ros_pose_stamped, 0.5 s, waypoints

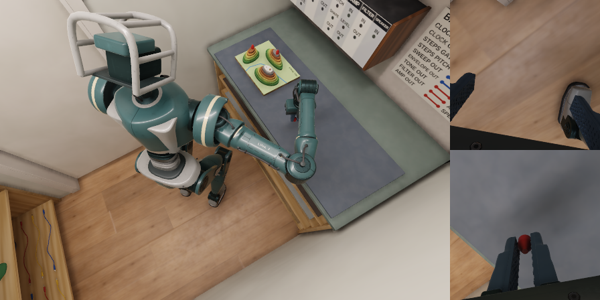R 277 -487 894, 0 0 -100, 38 -92 0, 15. L 153 362 340, 0 1 -100, 0 -100 -1, 110. Base. Camera -278 -442 1773, 33 21 -92, 35 -93 -8
right_pose: {position: {x: 0.2766, y: -0.4867, z: 0.8938}, orientation: {x: 0.981, y: 0.195, z: 0.001, w: 0.002}}
right_gripper: {position: 0.0149}
left_pose: {position: {x: 0.1528, y: 0.3625, z: 0.3397}, orientation: {x: -1.000, y: 0.000, z: -0.002, w: 0.003}}
left_gripper: {position: 0.1100}
base: {forward: 0.0000, left: 0.0000, turn_left: 0.000}

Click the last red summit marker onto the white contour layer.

right_pose: {position: {x: 0.3889, y: -0.3972, z: 0.9293}, orientation: {x: 0.941, y: 0.338, z: 0.000, w: -0.002}}
right_gripper: {position: 0.0000}
left_pose: {position: {x: 0.1529, y: 0.3624, z: 0.3396}, orientation: {x: -1.000, y: 0.000, z: -0.002, w: 0.003}}
base: {forward: 0.0003, left: 0.0000, turn_left: 0.000}
